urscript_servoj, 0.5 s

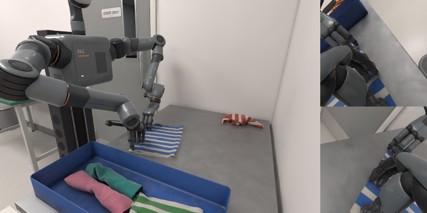R joints 60 57 -87 116 99 -40 -55, 391 -42 817, -1 2 -100, -36 93 2, 45, tips 17 16 123, 26 78 125, 6 78 125, -15 78 121. L joints 80 82 -129 135 74 -7 -25, 337 167 819, 1 -2 -100, -9 100 -2, 46, tips 17 -15 124, 26 -78 125, 6 -78 124, -15 -78 121. Torso joints 690. Base. Camera 855 -632 1260, -46 83 -32, 88 48 0
servoj([1.0444, 0.9954, -1.5260, 2.0307, 1.7254, -0.7043, -0.9615]) # right
rq_move(135) # right
set_thumb([0.017, 0.016, 0.123]) # right
set_index([0.026, 0.078, 0.125]) # right
set_middle([0.006, 0.078, 0.125]) # right
set_ring([-0.015, 0.078, 0.121]) # right
servoj([1.3927, 1.4318, -2.2478, 2.3563, 1.2915, -0.1254, -0.4408]) # left
rq_move(133) # left
set_thumb([0.017, -0.015, 0.124]) # left
set_index([0.026, -0.078, 0.125]) # left
set_middle([0.006, -0.078, 0.124]) # left
set_ring([-0.015, -0.078, 0.121]) # left
set_torso([0.690])
set_base([0.000, 0.000, 0.0000])

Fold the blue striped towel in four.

servoj([1.0384, 0.9846, -1.5284, 2.0136, 1.7270, -0.7024, -0.9717]) # right
set_thumb([0.017, 0.017, 0.124]) # right
set_ring([-0.016, 0.078, 0.121]) # right
servoj([1.3412, 1.4323, -2.1961, 2.3439, 1.3103, -0.1397, -0.4672]) # left
set_ring([-0.016, -0.078, 0.121]) # left
set_torso([0.689])
